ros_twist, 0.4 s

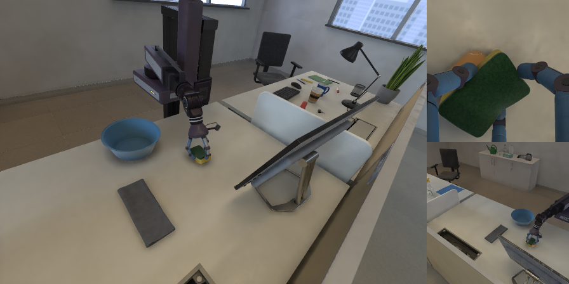R 208 660 29, 7 46 -88, 92 32 24, 57, tips 0 -36 147, 30 17 146, -32 21 147. Camera 688 1126 653, -59 -51 -63, -73 67 14

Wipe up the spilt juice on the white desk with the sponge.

twist: {linear: {x: -0.111, y: 0.016, z: -0.001}, angular: {x: 0.00, y: 0.00, z: 0.00}}
gripper: {position: 0.042}
thumb: {thumb_x: 0.000, thumb_y: 0.000, thumb_z: 0.000}
index: {index_x: 0.000, index_y: 0.000, index_z: 0.000}
middle: {middle_x: 0.000, middle_y: 0.000, middle_z: 0.000}
